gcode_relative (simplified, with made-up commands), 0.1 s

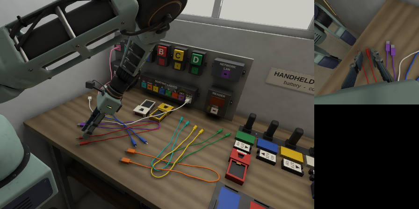R 331 95 840, -43 37 -82, 65 76 0, 30. Base. Camera -11 -394 1307, 75 42 -52, 53 -84 8

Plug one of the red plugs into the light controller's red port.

G91 G1 X1.0 Y-0.5 Z-2.2
